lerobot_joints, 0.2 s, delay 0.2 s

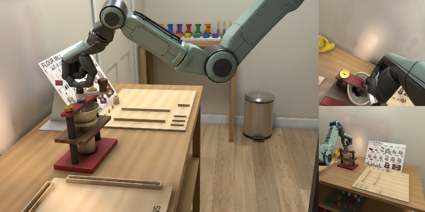R joints -59 36 89 -19 -91 27, 474 565 231, 1 2 -100, 90 44 2, 0, tips 22 48 127, 26 61 128, 8 53 82, -13 49 73. Torso joints 742. Base. Camera -524 1048 582, 73 -58 -36, -63 -78 -3
{"j1.pos": -59.3, "j2.pos": 36.3, "j3.pos": 88.6, "j4.pos": -19.4, "j5.pos": -91.5, "j6.pos": 27.4, "grip.pos": 0, "thumb_x.pos": 21.9, "thumb_y.pos": 47.9, "thumb_z.pos": 126.5, "index_x.pos": 25.8, "index_y.pos": 61.2, "index_z.pos": 128.0, "middle_x.pos": 8.3, "middle_y.pos": 52.7, "middle_z.pos": 81.9, "ring_x.pos": -13.3, "ring_y.pos": 48.5, "ring_z.pos": 73.3, "t1.pos": 742.1, "forward.pos": 0.0, "left.pos": 0.0, "turn_left.pos": 0.0}

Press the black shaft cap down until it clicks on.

{"j1.pos": -59.5, "j2.pos": 35.3, "j3.pos": 84.9, "j4.pos": -19.5, "j5.pos": -88.4, "j6.pos": 28.4, "grip.pos": 0, "thumb_x.pos": 26.0, "thumb_y.pos": 68.6, "thumb_z.pos": 114.6, "index_x.pos": 29.6, "index_y.pos": 42.2, "index_z.pos": 116.2, "middle_x.pos": 8.4, "middle_y.pos": 53.3, "middle_z.pos": 76.2, "ring_x.pos": -13.4, "ring_y.pos": 50.1, "ring_z.pos": 68.4, "t1.pos": 740.2, "forward.pos": 0.0, "left.pos": 0.0, "turn_left.pos": 0.0}
